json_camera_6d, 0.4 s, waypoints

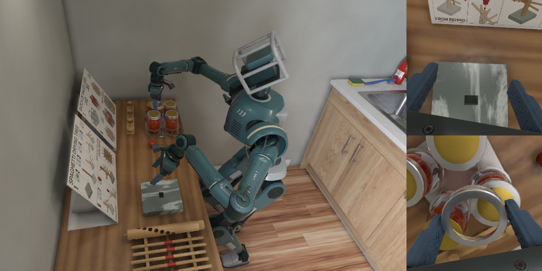R -249 -171 1634, -9 78 62, -14 61 -78, 72. L -197 153 1220, -63 62 46, -5 -63 77, 85. Base. Camera 1082, 10 -78 -62
{"right": {"position": [-0.249, -0.171, 1.634], "rotation": [0.987, 0.153, -0.055, -0.138, 0.608, -0.782], "gripper": 0.072}, "left": {"position": [-0.197, 0.153, 1.220], "rotation": [-0.771, -0.468, -0.432, -0.050, -0.633, 0.773], "gripper": 0.085}, "base": [0.000, 0.000, 0.000]}

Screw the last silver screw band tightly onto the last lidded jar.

{"right": {"position": [-0.283, -0.201, 1.696], "rotation": [0.975, -0.062, 0.212, 0.203, 0.625, -0.754], "gripper": 0.060}, "left": {"position": [-0.198, 0.154, 1.220], "rotation": [-0.771, -0.468, -0.432, -0.050, -0.632, 0.773], "gripper": 0.085}, "base": [0.000, 0.000, 0.000]}
